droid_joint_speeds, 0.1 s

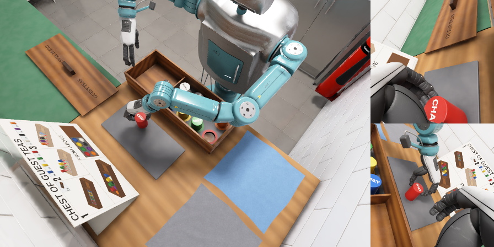R joints 121 67 -78 120 96 -75 22, 488 -231 202, 0 0 -100, 82 57 0, 79, tips 15 -1 124, 22 94 125, 4 94 125. L joints 96 6 -72 68 69 -66 10, 631 -68 73, 0 0 -100, -64 77 0, 40, tips 15 -19 124, 21 -74 125, 4 -74 125. Torso joints 173. Base. Camera 818 319 844, -34 -27 -90, -67 74 3

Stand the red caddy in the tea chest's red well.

[0.00, 0.00, 0.00, 0.00, 0.00, 0.00, 0.00, 0.17, 0.000, 0.000, 0.000, 0.000, 0.000, 0.000, 0.000, 0.000, 0.000, 0.11, -0.02, 0.07, -0.02, 0.06, -0.11, -0.01, 0.74, 0.000, 0.000, 0.000, 0.000, 0.000, 0.000, 0.000, 0.000, 0.000, 0.000, 0.000, 0.000, 0.00]
